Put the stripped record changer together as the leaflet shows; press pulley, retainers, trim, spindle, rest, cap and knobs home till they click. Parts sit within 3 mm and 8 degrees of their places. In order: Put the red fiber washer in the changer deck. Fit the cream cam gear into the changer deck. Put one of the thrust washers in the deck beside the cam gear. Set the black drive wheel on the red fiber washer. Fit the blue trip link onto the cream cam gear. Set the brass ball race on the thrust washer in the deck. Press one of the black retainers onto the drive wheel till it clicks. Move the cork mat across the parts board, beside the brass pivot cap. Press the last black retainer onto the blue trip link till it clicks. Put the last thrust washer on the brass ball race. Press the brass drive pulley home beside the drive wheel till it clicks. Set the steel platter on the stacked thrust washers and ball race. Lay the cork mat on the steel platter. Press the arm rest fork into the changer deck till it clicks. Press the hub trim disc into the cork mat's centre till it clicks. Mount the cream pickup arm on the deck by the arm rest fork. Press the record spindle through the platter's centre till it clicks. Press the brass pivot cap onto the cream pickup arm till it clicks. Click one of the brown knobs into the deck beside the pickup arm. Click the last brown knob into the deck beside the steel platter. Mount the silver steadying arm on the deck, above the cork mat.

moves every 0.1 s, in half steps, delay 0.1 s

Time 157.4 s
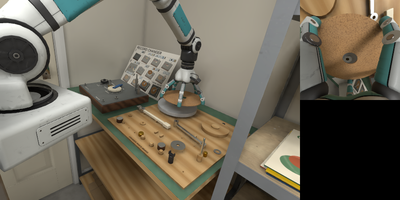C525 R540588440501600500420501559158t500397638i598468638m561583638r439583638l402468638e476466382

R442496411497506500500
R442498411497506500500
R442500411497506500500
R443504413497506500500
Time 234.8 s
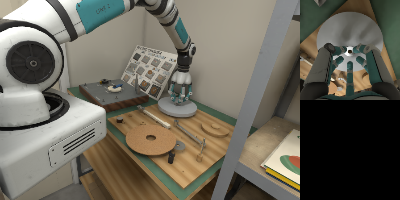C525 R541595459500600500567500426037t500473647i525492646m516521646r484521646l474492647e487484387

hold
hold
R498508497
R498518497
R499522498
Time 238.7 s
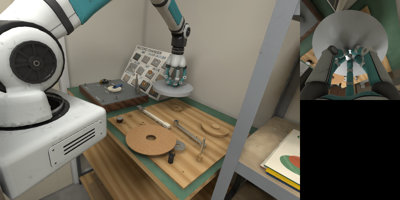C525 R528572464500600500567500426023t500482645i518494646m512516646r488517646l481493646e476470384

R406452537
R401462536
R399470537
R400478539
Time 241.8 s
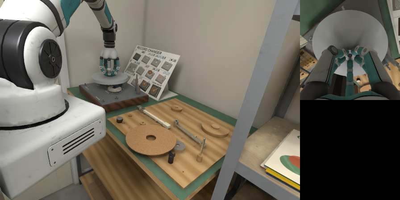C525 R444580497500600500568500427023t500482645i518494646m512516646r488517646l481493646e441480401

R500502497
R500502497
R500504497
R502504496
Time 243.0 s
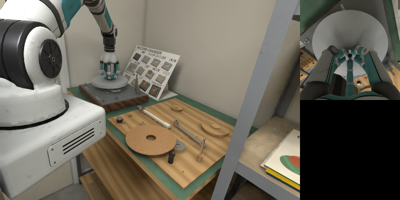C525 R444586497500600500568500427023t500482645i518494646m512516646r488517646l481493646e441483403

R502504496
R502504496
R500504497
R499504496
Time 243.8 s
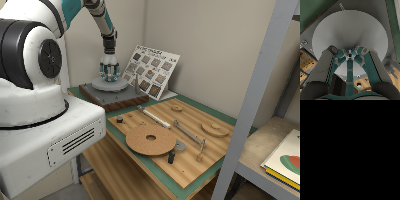C525 R444588498500600500568500427023t500482645i518494646m512516646r488517646l481493646e441484404

hold
hold
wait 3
R502496499
hold
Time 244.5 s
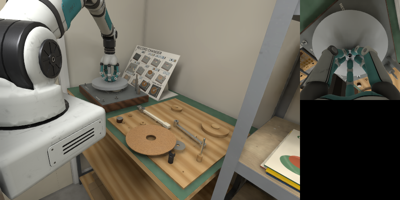C525 R444588498500600500568500427023t500482645i518494646m512516646r488517646l481493646e441484404

R499496498
R498496497
hold
R498496494
R500496493
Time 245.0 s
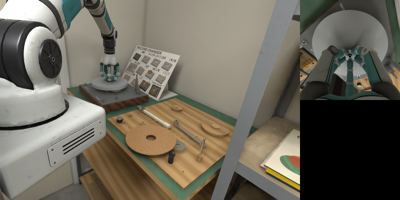C525 R444588498500600500568500427023t500482645i518494646m512516646r488517646l481493646e441484404

hold
R504496495
hold
R505496497
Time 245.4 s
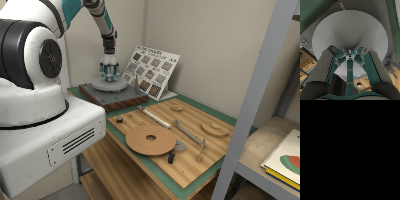C525 R444588497500600500568500427023t500482645i518494646m512516646r488517646l481493646e441484403

R504496499
R503496500
R499494498
hold
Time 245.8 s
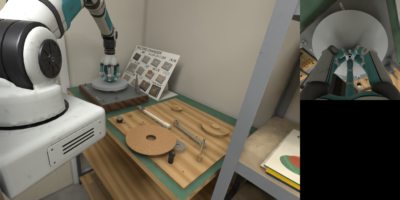C525 R444589497500600500568500427023t500482645i518494646m512516646r488517646l481493646e441485404

hold
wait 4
R500496497
R500500497
hold
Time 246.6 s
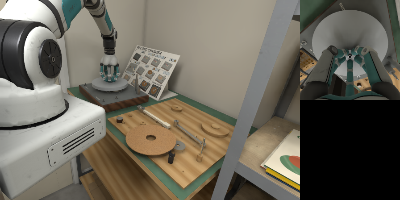C525 R444589498500600500568500427023t500482645i518494646m512516646r488517646l481493646e441485404

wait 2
R500498497t500511494i484506490m489486490r511485490l517507489
Rt500503498i493503496m495493496r505492495l508504495
Rt500495500i503500499m501501499r499501499l498500499
Rt500492502i507498501m503505501r497504501l494499501
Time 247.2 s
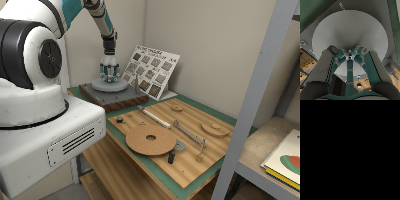C525 R444590498500600500568500427024t500481645i518494645m512516646r488517646l481493646e441485404

Rt500491502i508498501m504505501r496505501l493499501
Rt500496501i505498501l495499501
Rm501502501r499502500
hold
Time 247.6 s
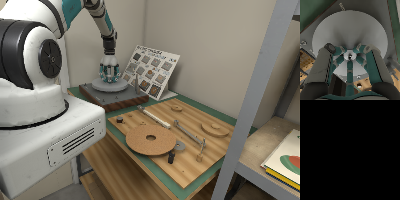C525 R444590498500600500568500427037t500474647i525492646m516521647r485521646l475492647e441485404

hold
R502488496t500496500i504499501m502503500r498503500l497499500
R503478493500498500500t500493500i507498500m504505499r496506500l493498500
R509472479500496500500t500490500i510497500m506508499r494508500l491497500
R518470463500494500500t500489500i511497500m507509500r493509500l489497500
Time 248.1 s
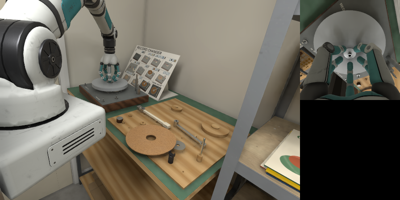C525 R444586496500600500569500428048t500467647i531490646m519526646r482526646l470490647e441482402

R526474450500492500500t500489500i511497500m507510500r493509500l489496500
R531480444500490500500t500489500i511497500m507510500r493510500l488496500
R533488440500490500500t500489500i511496500m507510500r493510500l489496500
R533490440499490498500t500489500i511496500m507510500r493510500l489496500
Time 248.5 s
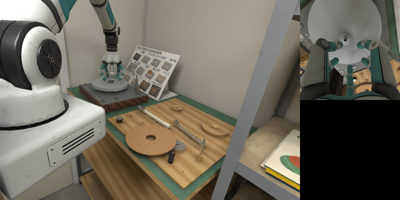C525 R450582485500600500574500432076t500453647i544486646m527537646r473537646l456486647e444471395

R530492439497490500500t500489500i511496500m507510500r493510500l489496500
R530492439497490500500t500489500i512496500m507509500r493510500l488496500
R532494438499488498500t500489500i512496500m507509500r493509500l488497500
R533494440500488500500t500489500i512496500m507509500r493509500l489497500
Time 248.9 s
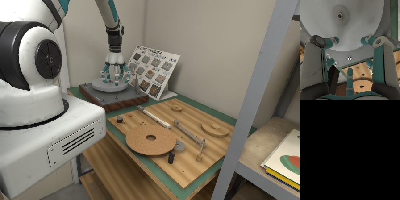C525 R457581473501600500579499439104t500440647i557481647m535548647r465549647l443481647e447463388

R533496440500490500500t500489500i511496500m507510500r493509500l489497500
R530496439499490498500t500489500i511497500m507510500r493510500l489496500
R530496439497490500500t500489500i511497500m507510500r493510500l489496500
R530496439497490500500t500488500i511497500m507509500r493510500l489496500
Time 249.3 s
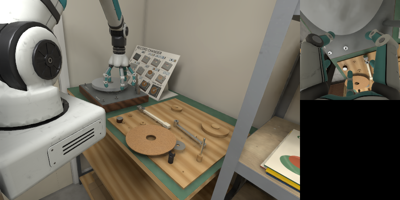C525 R464581460501600499584498445133t500426647i571477647m544560647r456560647l429477647e449456380

R533498440500490500500t500489500i511496500m507509500r493509500l489496500
R533498440500490500500t500489500i511496500m506509500r493509500l489497500
R533498440499490498500t500490498i510496498m506509498r494509498l490497498
R530498439499488498500t500490496i510497496m506509496r494508496l490497496
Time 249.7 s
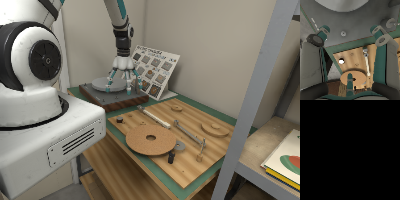C525 R471581448502600499588498452158t500411646i585472646m552572646r448572646l415473647e451451373

R530498439500488500500t500489494i510497494m506509494r494508494l490497494
R532500438498490501500t500488493i511497493m507509493r493509493l489496493
R533500440497490500500t500489492i511496492m507509492r493510492l489496492
R532500441499490498500t500489492i511496492m507510492r493510492l488496492
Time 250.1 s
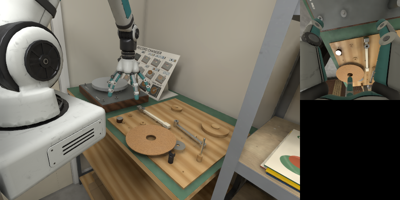C525 R478581435502600499591498459158t500397638i597469639m560582639r440582639l403468639e453447367

R530502439499490498500t500489491i512496492m508510492r492510492l488496492
R530502439499490498500m506508494l491497494
R533504440498490501500
R533504440500490500500
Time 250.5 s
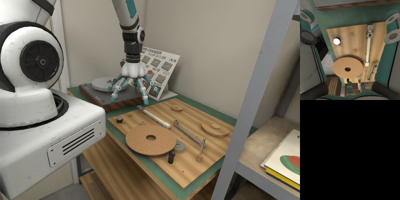C525 R485582423502600498594498466158t500386630i608465632m567592631r433592632l392465632e455445360

R532506441499490498500r500501499
R530506439499490498500
R530508439497490500500
R532508441499490498500
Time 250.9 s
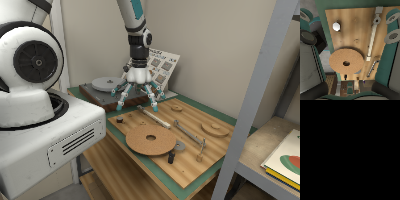C525 R491584410503600498596497474158t500386629i609465631m568593631r433592632l391464631e457443355

R532510441500490500500
R530512439500490500500
R530516442499490498500
R528520443497490500500
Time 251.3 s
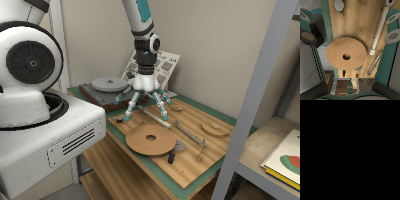C525 R498587398503600498598497481158t500386629i609465631m568593631r433592632l391464631e460442351

R528524446497490500500
R527532449499492498500
R523542457499492498500
R517548466500494500500
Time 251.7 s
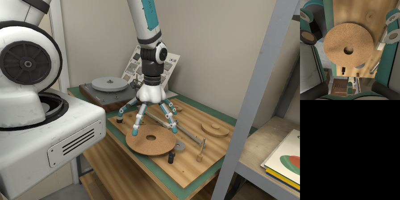C525 R504594388503600497599496488158t500386629i609465631m568593631r433592632l391464631e466444352

R509544481
R503534493
R499520498
R499508498
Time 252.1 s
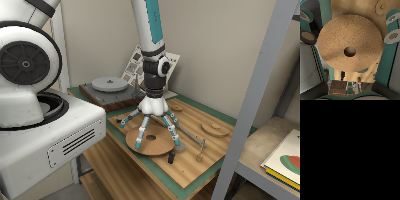C525 R505602386503600497599497489158t500386629i609465631m568593631r433592632l391464631e471448356

hold
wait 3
R499500498
hold
hold
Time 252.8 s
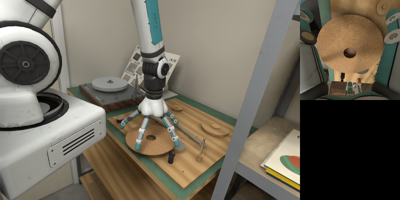C525 R505602386503600497599497489158t500386629i609465631m568593631r433592632l391464631e471448356

hold
R499508498
R499516498
R500524497
R500526497
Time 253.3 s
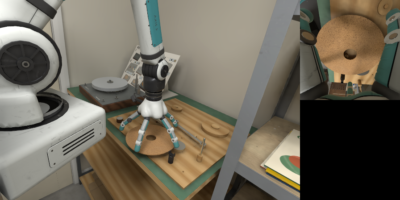C525 R505605386503600497599497489158t500386629i609465631m568593631r433592632l391464631e474450358

R499520498
R499510498
R502504499
hold
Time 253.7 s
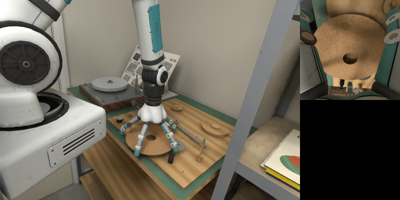C525 R505609386503600497599497489158t500386629i609465631m568593631r433592632l391464631e476452360

hold
R499498498
Rt500503502i499500501m499499501r501498501l501501501
Rt500506505i495502503m497496503r503495503l505502503
Rt500509507i491503505m495493505r505493505l509503505
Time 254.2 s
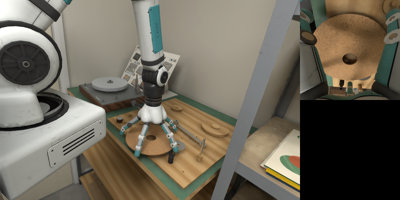C525 R505609386503600497599497489158t500389631i607465632m567592632r435590633l392465632e476452360

Rt500510508i489504507m493491507r503496503l511503507
Rt500504504i496501503m494492507r503496504l504501503
Rt500503502i496501503m498497502r503497503l504501503
Rt500499499i501500500m499500500r503496504l499500500
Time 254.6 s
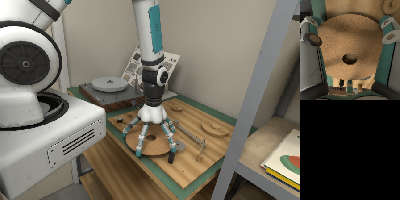C525 R505609386503600497599497489158t500396638i599468638m561584638r438585637l400467637e476452360

Rt500503501i496501502m497496502r502498501l504502502
Rt500505503i493502504m495493505r503496503l507502504
Rr502497501
Ri494502503m496494504r502497502
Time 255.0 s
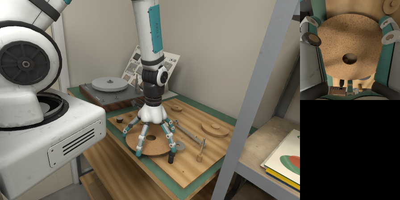C525 R505609386503600497599497489158t500397638i598468638m561584638r439584637l401468638e476452360

hold
hold
R500492497i495502502r502496502
R499480498
R497464500
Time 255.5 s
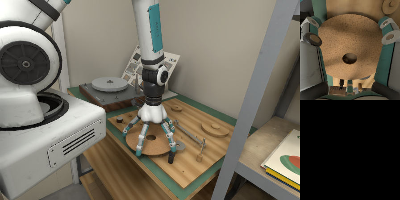C525 R505607386503600497599497489158t500397639i598468638m561584638r439584637l401468638e474451359

R493450505
R487434524
R476422542
R467426560
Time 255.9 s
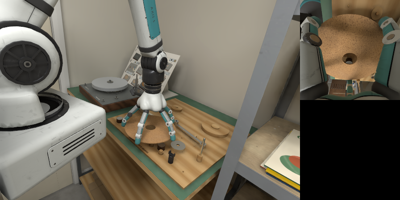C525 R502594391503600498599496489158t500397639i598468638m561584638r438584637l401468638e465444353

R459436573
R454450584
R452460588
R452468591502500503500
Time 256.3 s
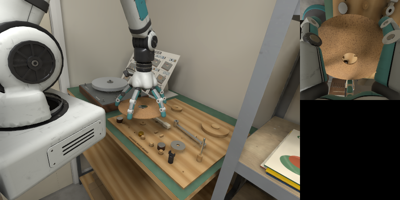C525 R491581411504600497599496489158t500397639i598468638m561584638r438584637l401468638e456442353

R452474591i495501503r503498502
R450478592
R450482592501498502500
R450484592
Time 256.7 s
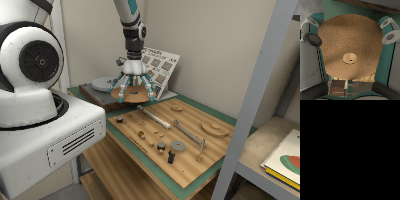C525 R481578429503600498599497489158t500397639i598468638m561583638r439584637l401468638e453445361

R450488592
R448490593504500502500
R448492593
R450492592
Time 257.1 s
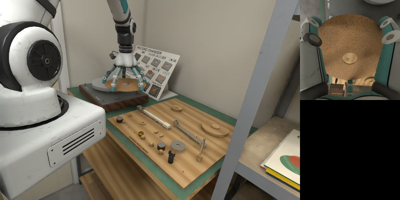C525 R470576449502600499599498490158t500397639i598468638m561583638r439584637l401468638e450450372

R450494592
R448496593
R448498593502500503500i494501503m497495503r501497502
R448500593
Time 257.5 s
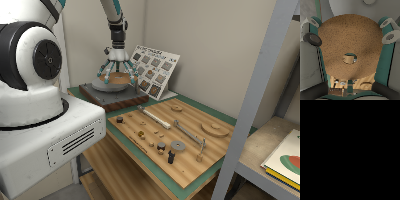C525 R458575470501600499599499490158t500397639i598468638m561583638r439584637l401468638e447459384

R450504592
R450512592503498500500
R452522588
R462540571
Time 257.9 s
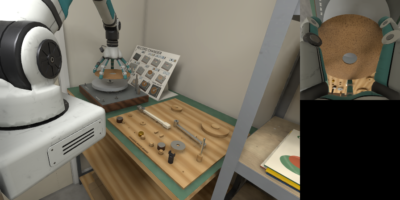C525 R446579492501600499600499490158t500397639i598468638m561583638r438584638l401468638e443474397

R471554552
R485548528
R495534506
R502518496
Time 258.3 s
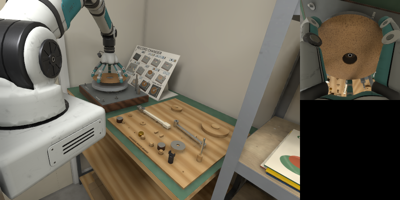C525 R443588498501600499600499490158t500397639i598468638m561583638r438584638l401468638e441485404

R502508496
R500500497501500502500
R500498497
hold
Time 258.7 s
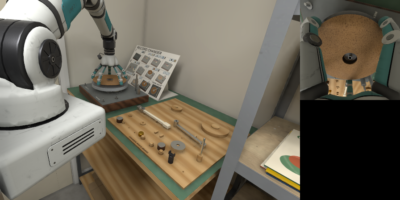C525 R443590498500600500600500490158t500397639i598468638m561583638r438584638l401468638e441485404

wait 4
R502496496
hold
hold
hold
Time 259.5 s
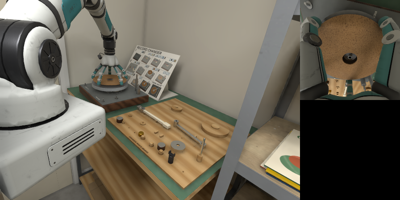C525 R444589497500600500600500490158t500397639i598468638m561583638r438584638l401468638e441485404

hold
R500500497
R500502497
R500506497
R500508497
R500508497
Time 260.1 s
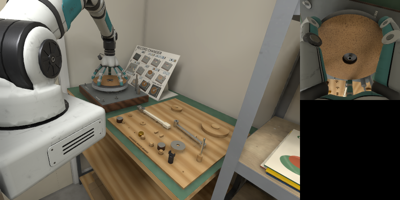C525 R444591497500600500600500490158t500397639i598468638m561583638r438584638l401468638e441486404

R500506497
hold
Rt499505502i494502503r502498501l506500502
hold
hold
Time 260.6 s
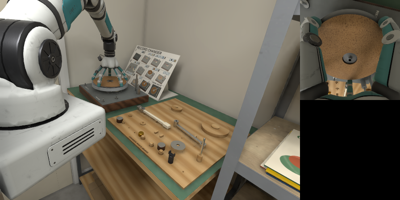C525 R443592498500600500600500490158t500398638i597468638m561584638r438584637l402467637e441486405

Rt500502502i497501502m499497502r501499501l503501502
Rt500499500i500499500m500499500r500500501l500501500
Ri501499500m500500499r499500500l499500500
Rt500499499i501500499m500501499r500500499
Rt500499499i501500499m501501499r499501499l499500499
